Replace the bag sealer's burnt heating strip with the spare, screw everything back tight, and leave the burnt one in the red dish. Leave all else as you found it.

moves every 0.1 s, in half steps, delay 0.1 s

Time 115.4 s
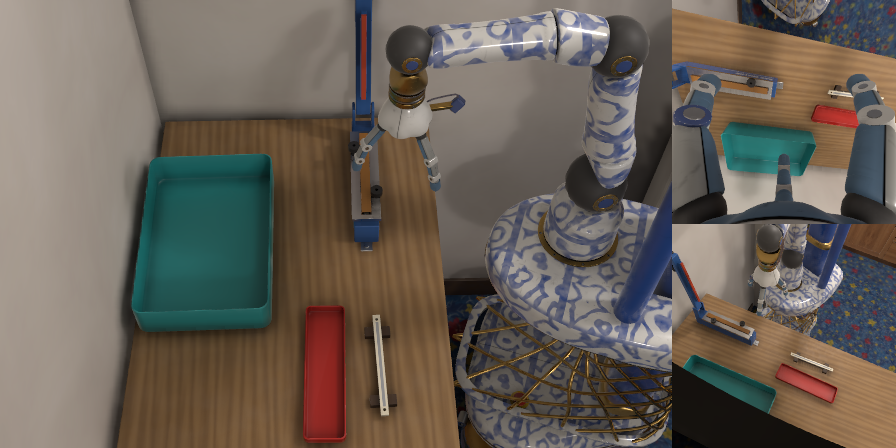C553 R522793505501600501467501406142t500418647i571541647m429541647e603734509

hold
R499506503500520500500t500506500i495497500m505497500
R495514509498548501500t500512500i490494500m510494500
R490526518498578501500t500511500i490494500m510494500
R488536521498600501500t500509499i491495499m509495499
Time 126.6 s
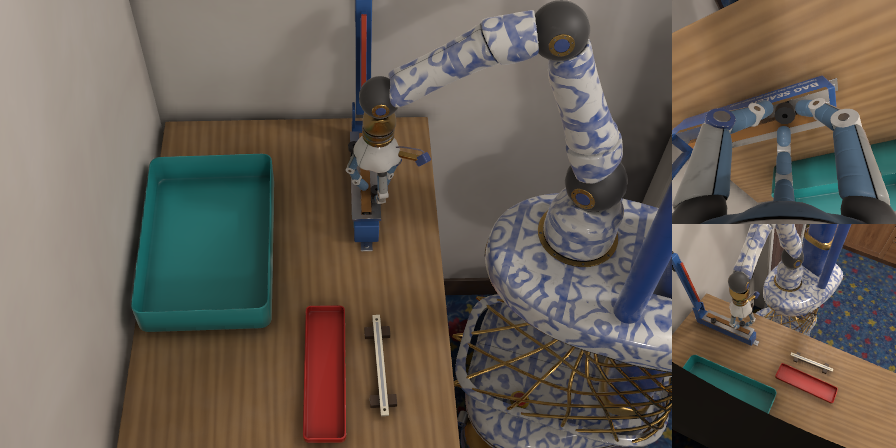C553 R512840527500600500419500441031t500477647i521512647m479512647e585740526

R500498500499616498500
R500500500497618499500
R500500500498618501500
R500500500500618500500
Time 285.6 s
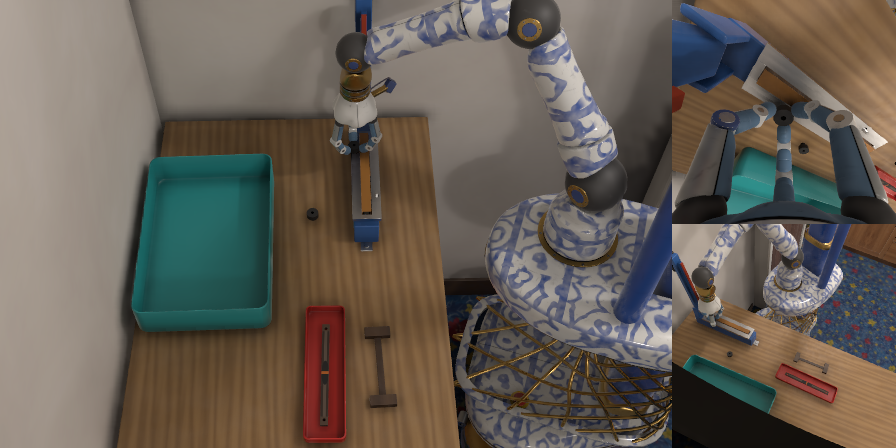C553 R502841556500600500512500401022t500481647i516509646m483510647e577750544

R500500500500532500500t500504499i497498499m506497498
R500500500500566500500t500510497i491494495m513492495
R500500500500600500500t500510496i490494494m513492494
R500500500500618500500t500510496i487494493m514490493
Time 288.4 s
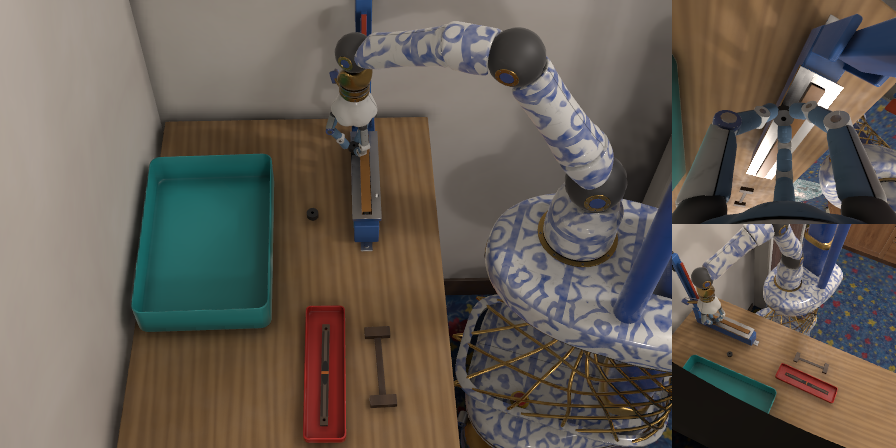C553 R502841557500600500600500491017t500484646i514507646m485510647e567748519

R501498497500498500500t500504499i495499498m505497498
R501498497500496500500t500499500i501500500m500501500
R501498497500486500500t500499500m499501500
R502498499500468500500t500499500i501501500m499501500
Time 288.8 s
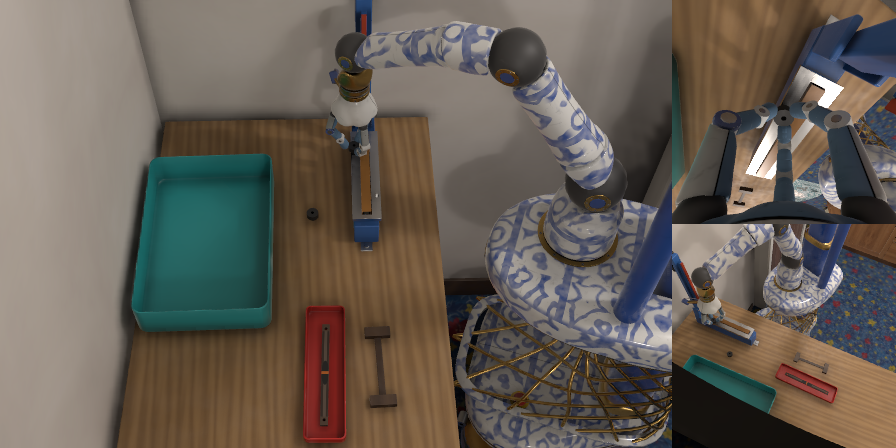C553 R502841557500600500600500492020t500482647i515508647m484510647e568748519

R502500499500436500500t500498499i501501499m498501499
R500500500500404500500t500497499i502502499m497502499e511498524
R500500500500388500500m498501500
R500498500500384500500t500499500i502501500
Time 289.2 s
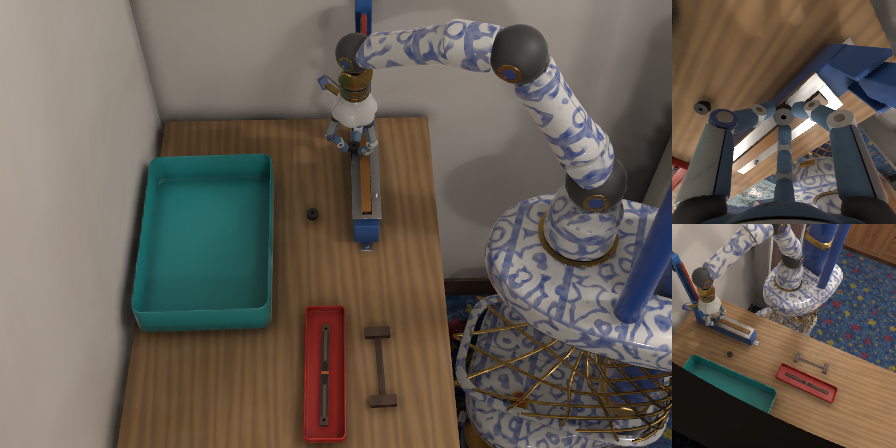C553 R502841556500600500594500534025t500479646i517509646m482511646e569747521

R500498500503386501500
R500500500501386502500
R502500499500386500500
R502500499500384500500i501501501m500499500
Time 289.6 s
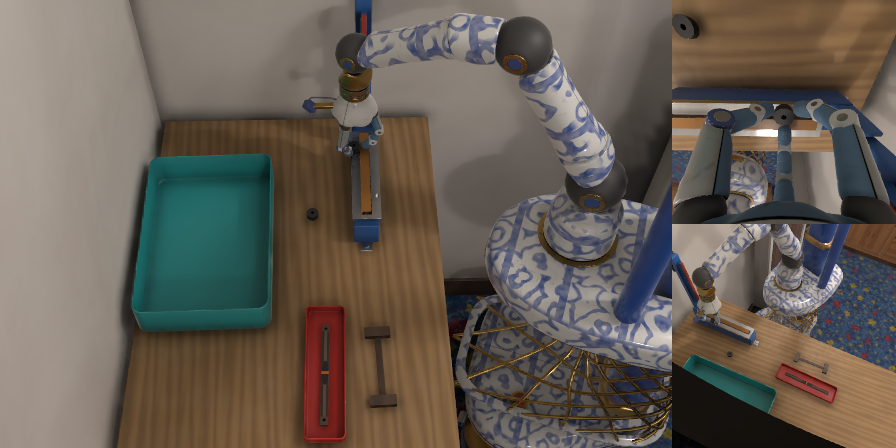C553 R502841556500600500538500592028t500478646i519510646m481512647e571747525

R500498500500386500500
R501500502502384499500t500499500
R500500500502384499500
R502500499500384500500
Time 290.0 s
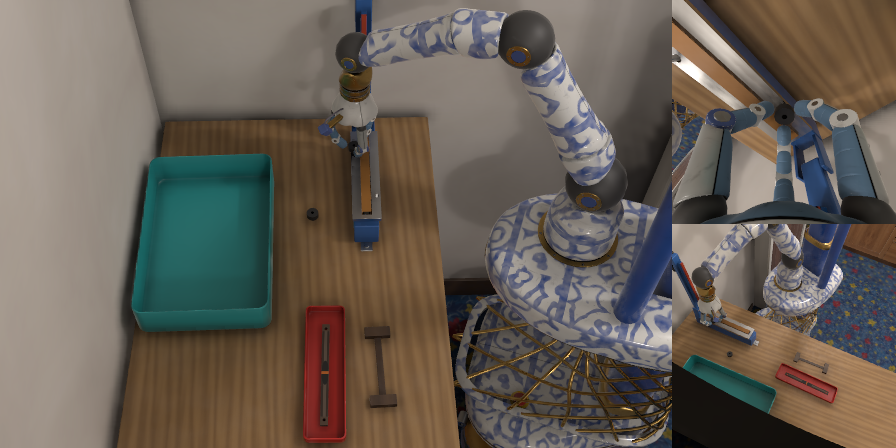C553 R502841556500600500458500591029t500478646i520511647m480511647e572747529

R500498500500386500500
R500500500500386500500
R500500500500386500500
R500500500500386500500
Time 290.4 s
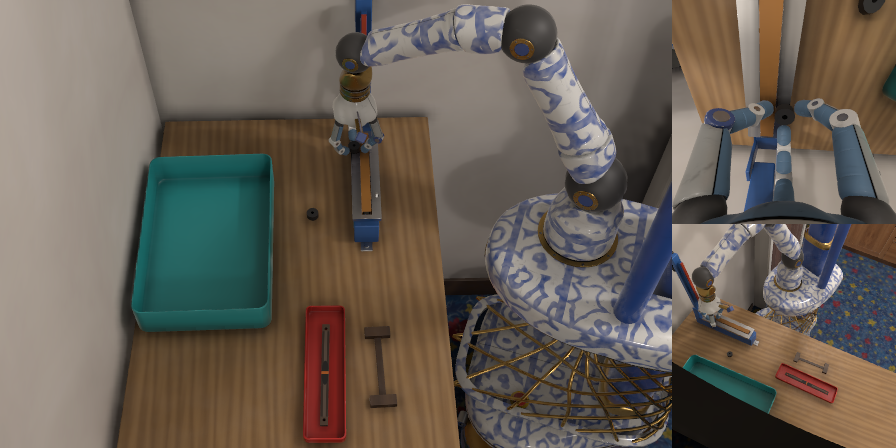C553 R502841556500600500408500540029t500477646i520511647m480511647e574747532

R500498500500386500500
R500500500502392499500e509504524
R501500502503432501500
R500500500500472500500
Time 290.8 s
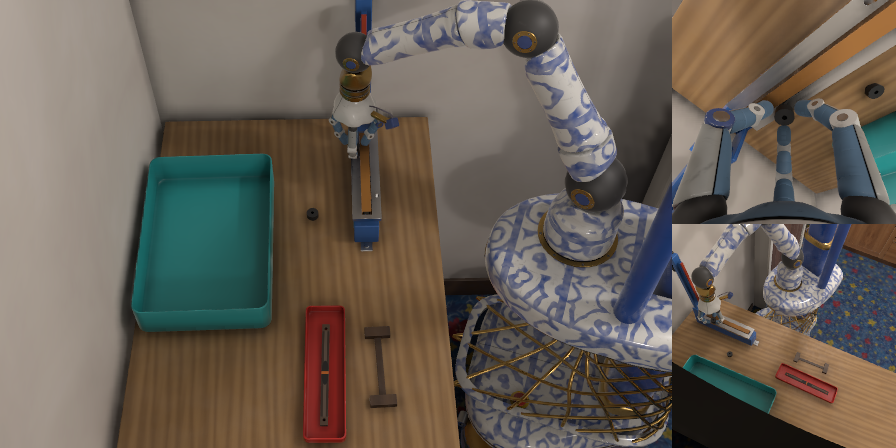C553 R502841556500600500412500452029t500477646i520511647m480511647e575748537

hold
hold
R500500500500502500500t500502501i497498500m503498500
Rt500504501i495497500m505497500
